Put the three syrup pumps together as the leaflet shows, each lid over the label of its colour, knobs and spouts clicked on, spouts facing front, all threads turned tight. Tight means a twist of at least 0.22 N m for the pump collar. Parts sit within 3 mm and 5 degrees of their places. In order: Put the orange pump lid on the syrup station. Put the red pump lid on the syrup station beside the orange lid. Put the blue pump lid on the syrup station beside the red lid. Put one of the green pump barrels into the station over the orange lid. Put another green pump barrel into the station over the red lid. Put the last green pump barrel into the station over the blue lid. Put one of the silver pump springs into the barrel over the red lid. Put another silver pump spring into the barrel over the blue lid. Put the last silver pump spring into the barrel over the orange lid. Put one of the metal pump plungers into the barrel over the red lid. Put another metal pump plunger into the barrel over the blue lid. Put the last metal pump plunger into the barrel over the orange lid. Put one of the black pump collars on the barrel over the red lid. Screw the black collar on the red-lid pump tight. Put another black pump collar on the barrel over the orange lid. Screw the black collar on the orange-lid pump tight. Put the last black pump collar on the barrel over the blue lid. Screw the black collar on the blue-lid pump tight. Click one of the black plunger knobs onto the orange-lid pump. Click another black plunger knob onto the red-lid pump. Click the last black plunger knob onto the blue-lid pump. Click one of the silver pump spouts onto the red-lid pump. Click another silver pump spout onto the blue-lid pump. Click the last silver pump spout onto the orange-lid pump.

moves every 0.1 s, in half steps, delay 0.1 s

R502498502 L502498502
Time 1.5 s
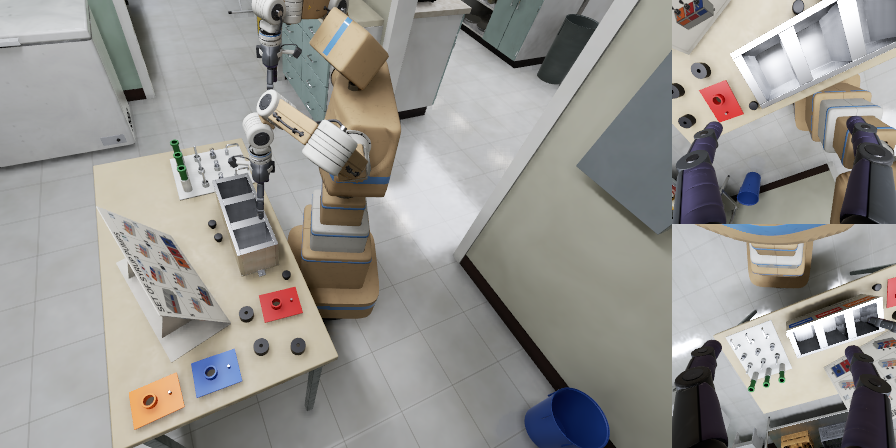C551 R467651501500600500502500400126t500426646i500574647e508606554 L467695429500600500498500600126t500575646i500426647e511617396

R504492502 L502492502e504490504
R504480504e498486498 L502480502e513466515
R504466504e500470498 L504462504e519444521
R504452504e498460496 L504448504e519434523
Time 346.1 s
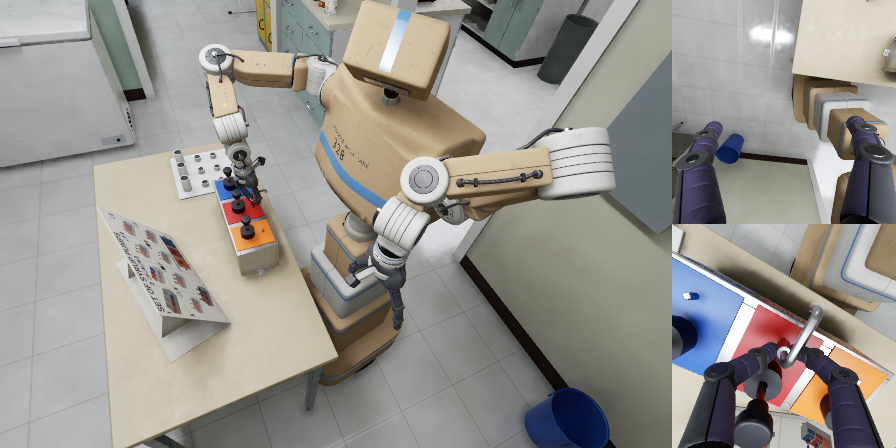C551 R453727453509599507577497437009t500487645i500512646e432631493 L538659333500600500443500582126t500574646i500426647e594572342

R500506500
R502506502
hold
R502500502
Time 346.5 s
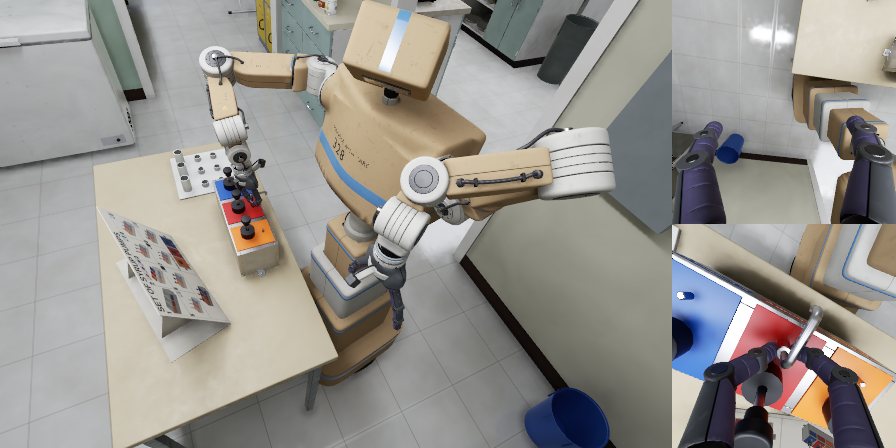C551 R453729453509599506577497436009t500487645i500512646e432633492 L538659333500600500443500582126t500574646i500426647e594572342

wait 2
R502500502t500521489i500471484
R502504502t500533479i500455467
R502504500t500540470i500448453
R500504500i500448452
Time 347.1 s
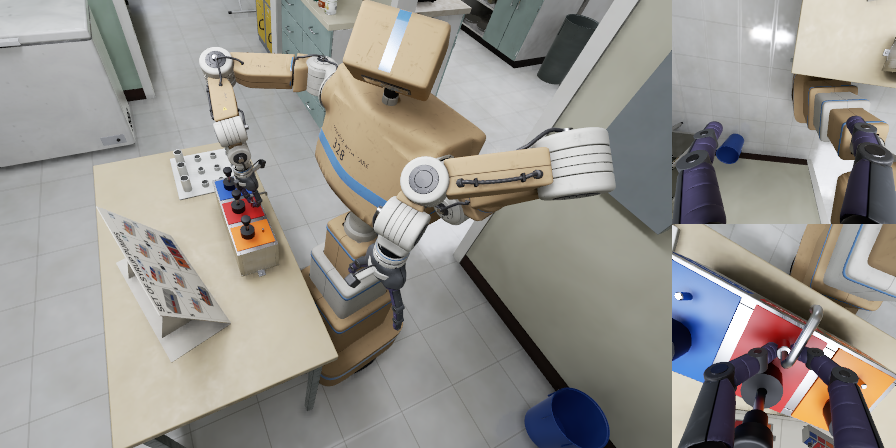C551 R453729453509599506577497436007t500488645i500512646e432634492 L538659333500600500443500582126t500574646i500426647e594572342

Ri500447451
hold
hold
R502502502496502500500
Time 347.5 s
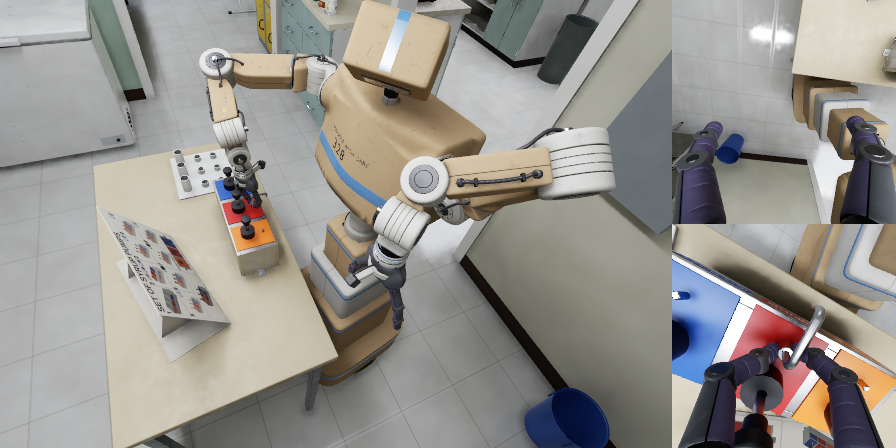C551 R453730453509599506577497436007t500489644i500513646e432634492 L538659333500600500443500582126t500574646i500426647e594572342

R500506504492504498500
R500510504492504498500
R502512504
R502516502
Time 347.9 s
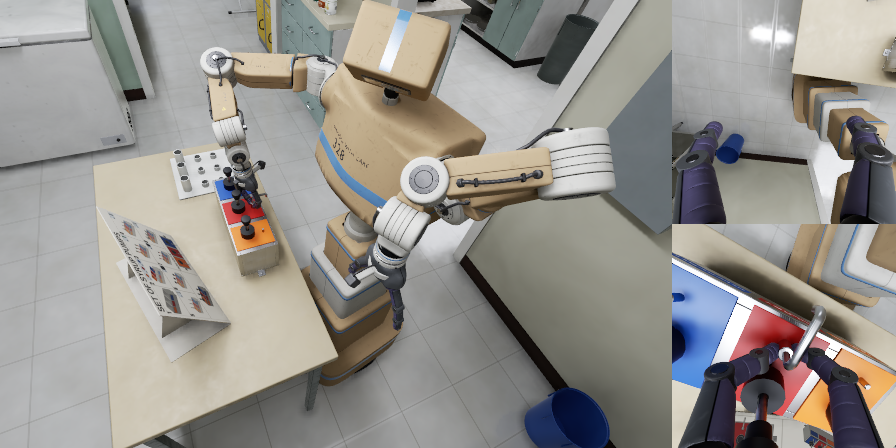C551 R452731453510599502576493435007t500490644i500513646e432635496 L538659333500600500443500582126t500574646i500426647e594572342

R502518502t500537473
hold
hold
R502504502
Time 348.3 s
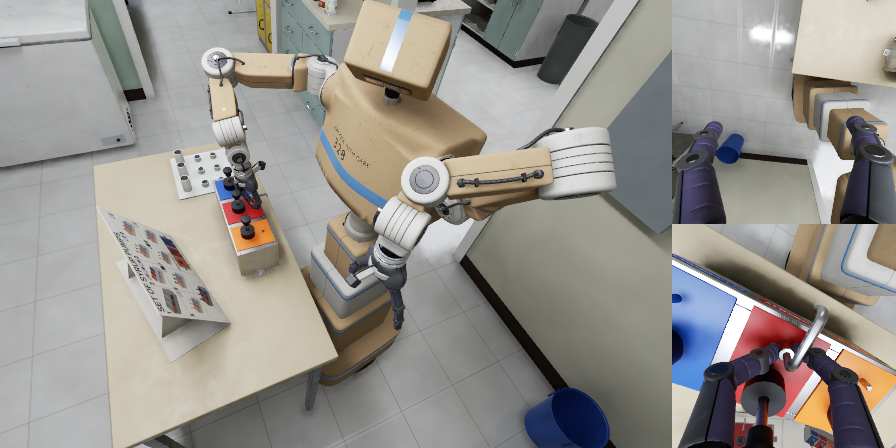C551 R452732453510599502576493435006t500490643i500513646e432636496 L538659333500600500443500582126t500574646i500426647e593572342

R502496502t500529482i500454467
R502496500t500511495i500481492
R502496500t500499500i500501500
Rt500497500i500502500
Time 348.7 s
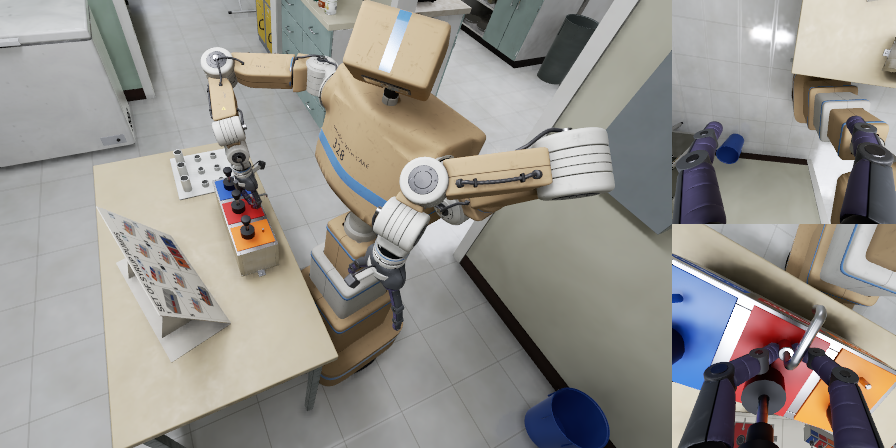C551 R452731453511599502576493435008t500489644i500514646e432635496 L538659333500600500443500582126t500574646i500426647e593572342

Rt500496500i500504500
Rt500492501i500506500
Rt500491502i500507500
Rt500494502i500504500
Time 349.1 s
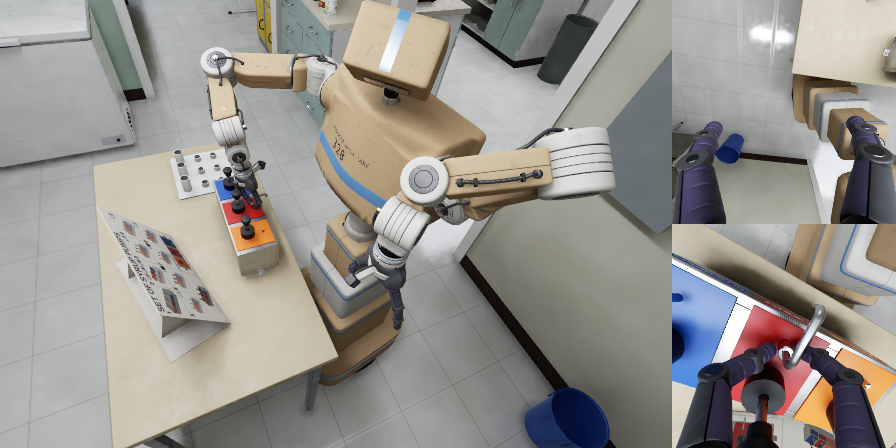C551 R452731453510599502576493435020t500482645i500519647e432635496 L538659333500600500443500582126t500574646i500426647e594572342

Rt500498501
R502494502
R502480502
R502462502
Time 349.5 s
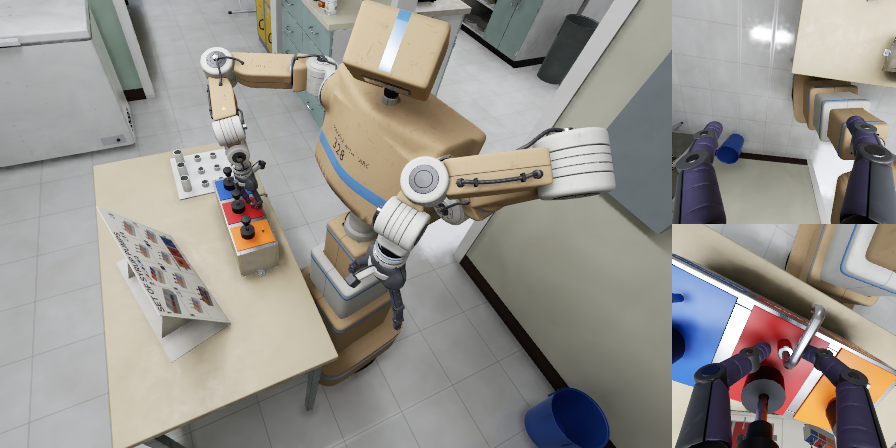C551 R452730453510599502576493435027t500478646i500522647e432634496 L538659333500600500443500582126t500574646i500426647e594572342

R500438508
R493422520500498502500t500498500i500501500e502444530
R481426547e509438555
R472442573500498502500e518448575
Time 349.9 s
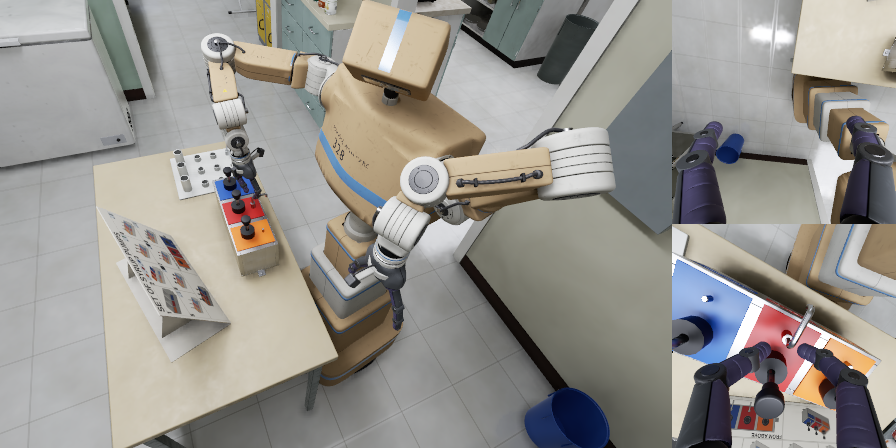C551 R450716458509600501576494436028t500477646i500522647e432624504 L538659333500600500443500582126t500574646i500426647e594572342

R465462590500496504500i500501500
R460478600500496504500
R460506600502496504500
R463534594502496504500
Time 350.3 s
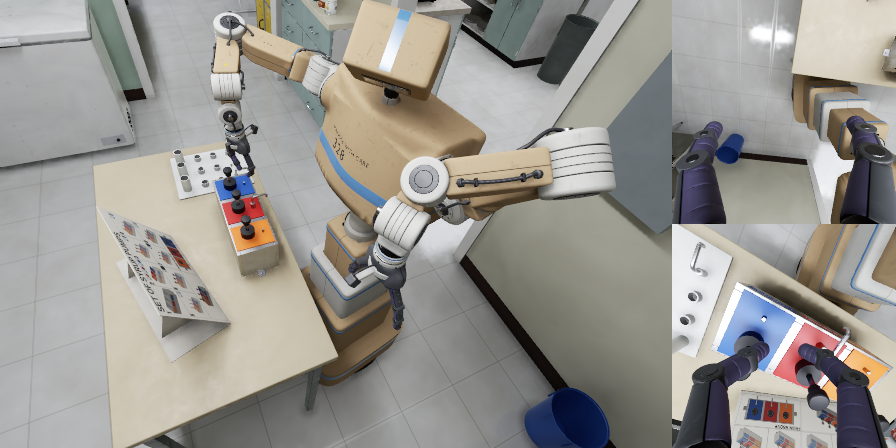C551 R442712477507600501578495438030t500476646i500523647e438623525 L538659333500600500443500582126t500574646i500426647e594572342

R463554590502496504500
R465560586500496506500
R467562586
R467564582500498506500
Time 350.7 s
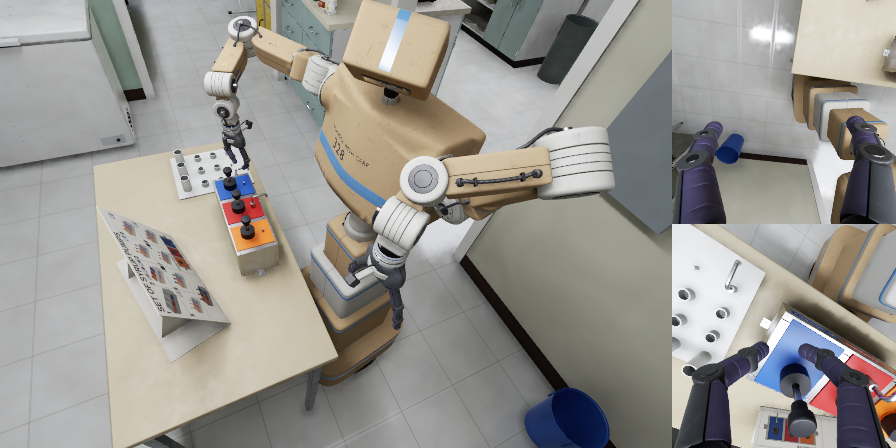C551 R434724495504600501580497440030t500476646i500523647e446631540 L538659333500600500443500582126t500574646i500426647e594572342

R467566580500496506500
R467566580500496506500
R470568576500498506500
R474564565500498506500e512522509
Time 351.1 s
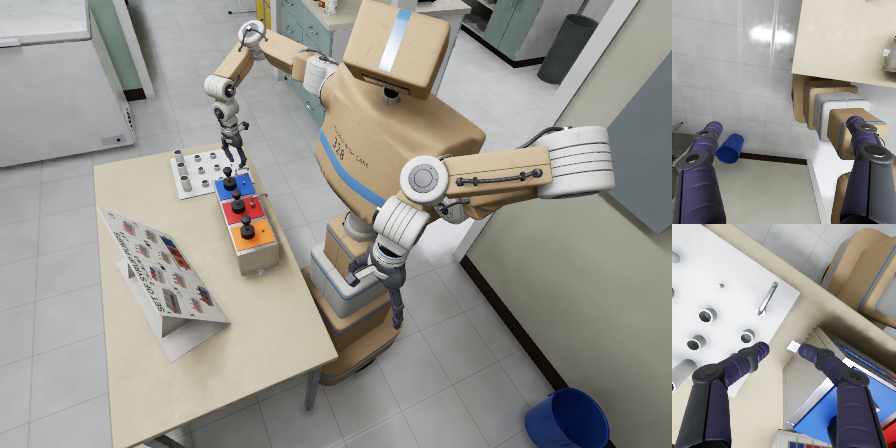C551 R428737510502600500581498441030t500476646i500523647e450635546 L538659333500600500443500582126t500574646i500426647e594572342

R481552545e502522498
R491534526
R498516508
hold
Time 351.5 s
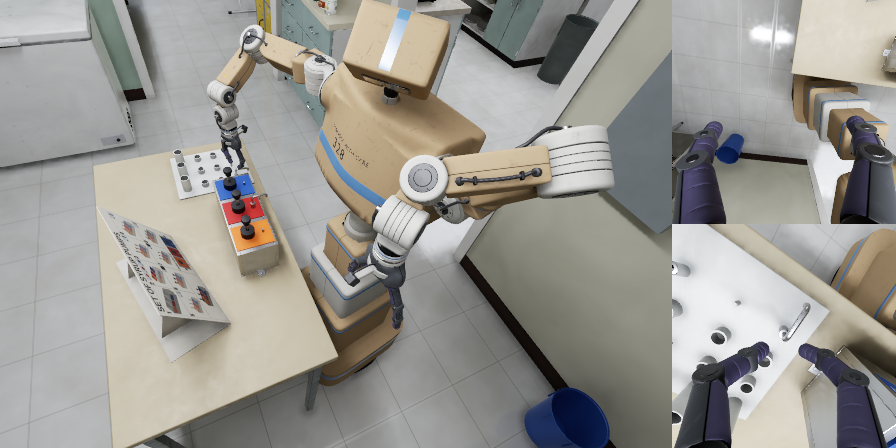C551 R424748519500600500581500442030t500476646i500523647e451639546 L538659333500600500443500582126t500574646i500426647e594572342

hold
hold
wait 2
R504496498
R504496496
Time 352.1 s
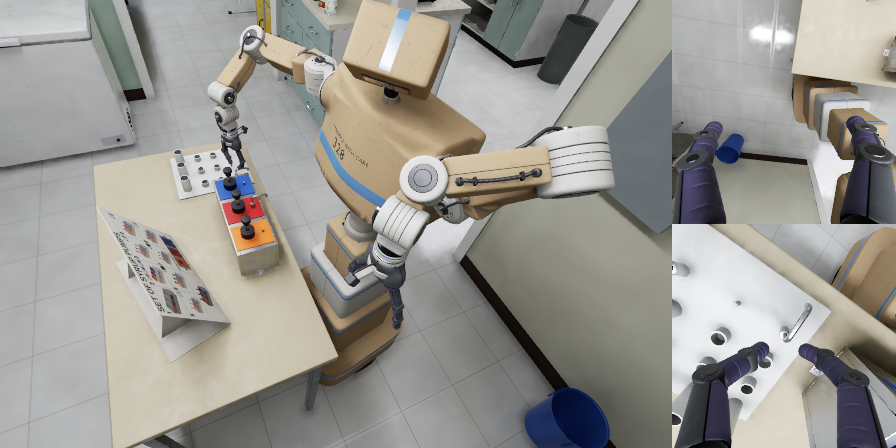C551 R424748519500600500581500442030t500476646i500523647e451639546 L538659333500600500443500582126t500574646i500426647e593572342

hold
R502496498
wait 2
R502504498
R502514498
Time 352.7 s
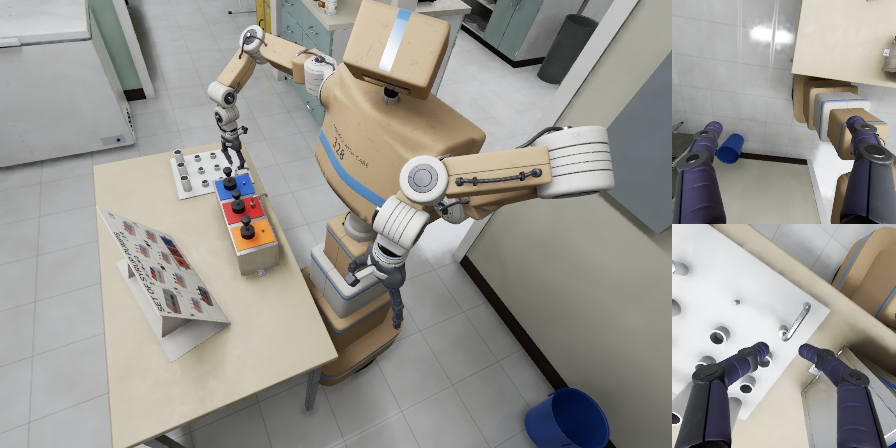C551 R424748518500600500581500442030t500476646i500523647e451639546 L538659333500600500443500582126t500574646i500426647e593572342

R502522498
R502526498
R502528498
R502530498
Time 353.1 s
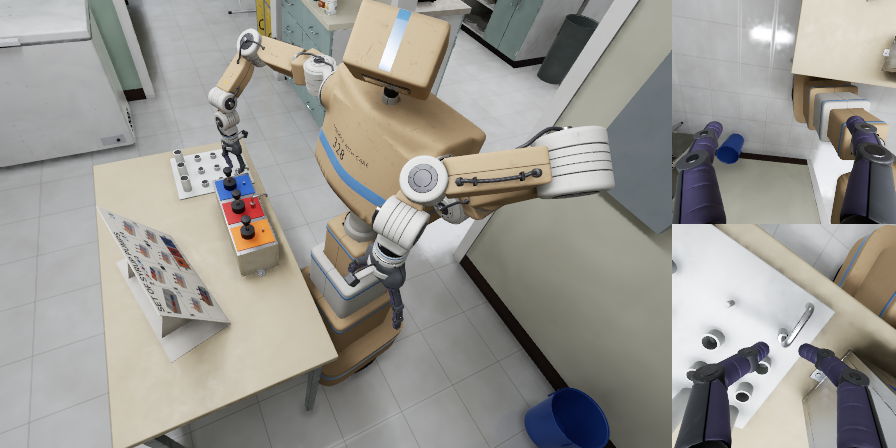C551 R424754518500600500581500442030t500476646i500523647e449641543 L538659333500600500443500582126t500574646i500426647e593572342

R502530500
R502528500t500505500i500495500
R502522500
R504516498t500505500i500495500
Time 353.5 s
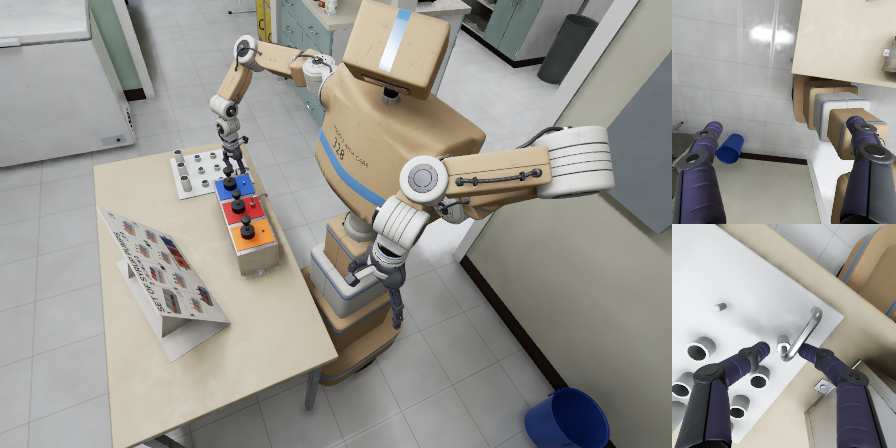C551 R424760518500600500581500442024t500480646i500520647e447645540 L538659333500600500443500582126t500574646i500426647e594572342

R502506500t500505500i500495500
R502500500t500505500i500495500
Rt500505500i500495500
Rt500505500i500495500
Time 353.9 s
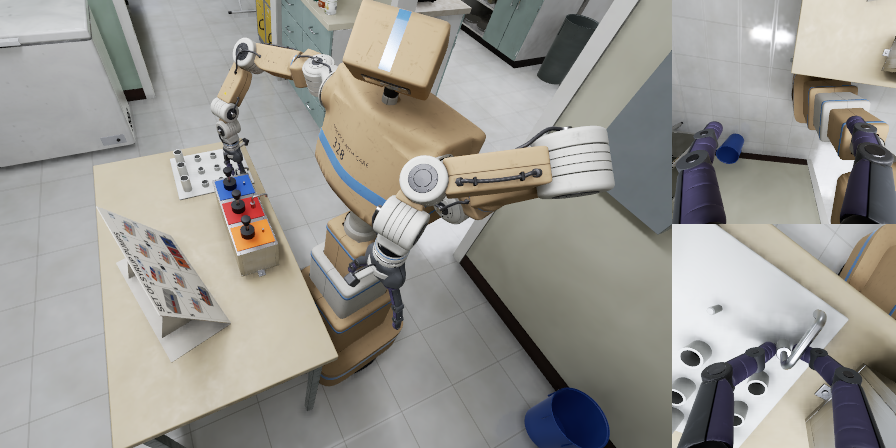C551 R424762518500600500581500442014t500485646i500516647e446645539 L538659333500600500443500582126t500574646i500426647e594572342

Rt500499500i500494500
Rt500503499i500495498
Rt500507497i500491496
Rt500511495i500488494
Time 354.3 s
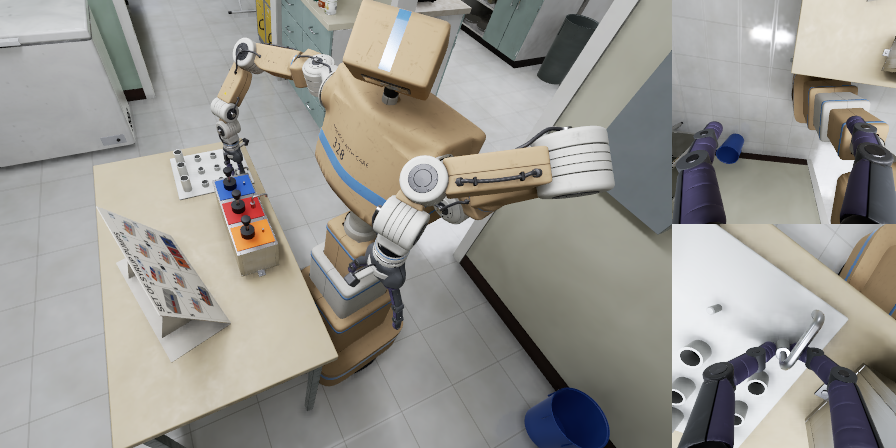C551 R424762518500600500581500442011t500485646i500513647e446645539 L538659333500600500443500582126t500574646i500426647e594572342

R502494498t500512495i500486493
R502480498t500516493i500478489
R504462496t500517492i500476488
R509438488
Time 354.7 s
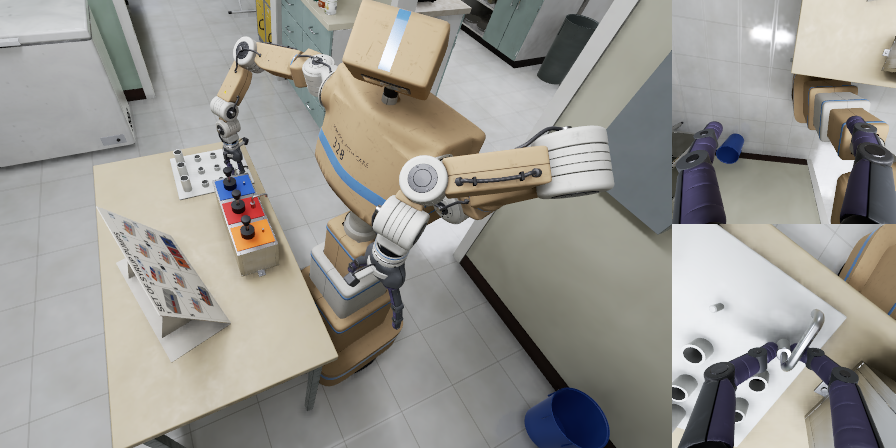C551 R424760518500600500581500442009t500487646i500513646e447645540 L538659333500600500443500582126t500574646i500426647e594572342

R513418477502500498500
R520410459502500494500i500476488
R527410443502500492500
R530412434505500490500
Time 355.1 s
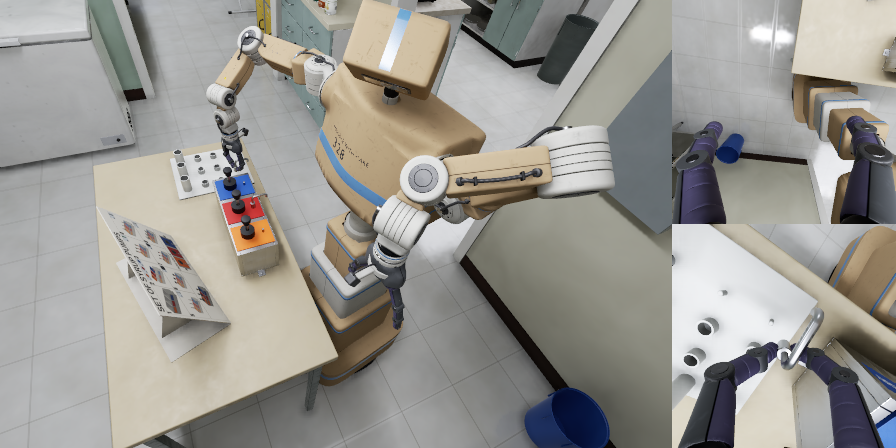C551 R427741510502600501581499442009t500487645i500513646e450638545 L538659333500600500443500582126t500574646i500426647e593572342

R532416430505500490500
R534426422505500490500
R539440416504500492500
R543454408504500492500e454476427
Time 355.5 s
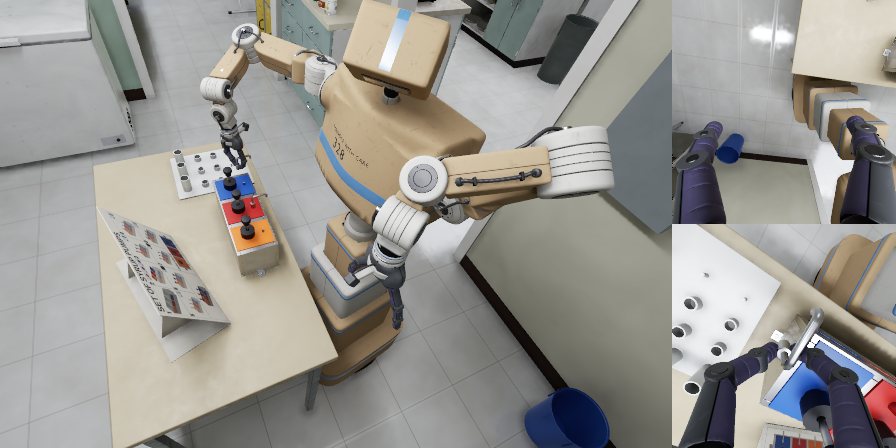C551 R434726494508600504581496442009t500487645i500513646e444635537 L538659333500600500443500582126t500574646i500426647e593572342

R541470414502500492500e456466419
R530488436e468476434
R518502461
R511504483
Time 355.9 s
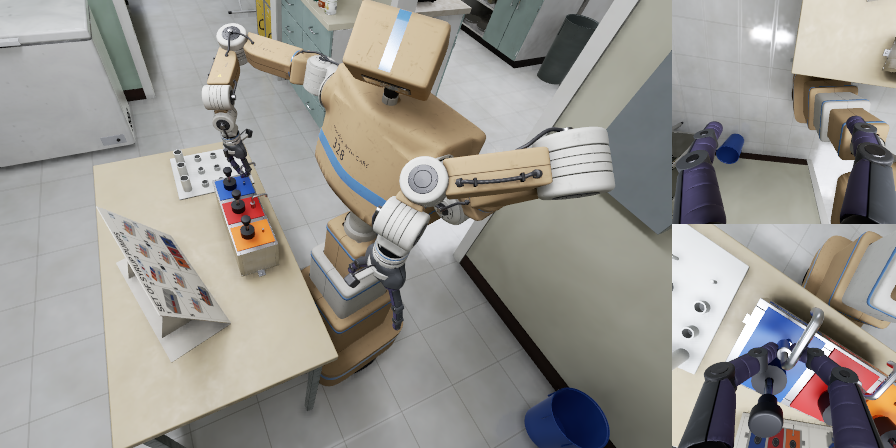C551 R440724480511599505581494442009t500487645i500513646e437631524 L538659333500600500443500582126t500574646i500426647e594572342

hold
hold
hold
hold
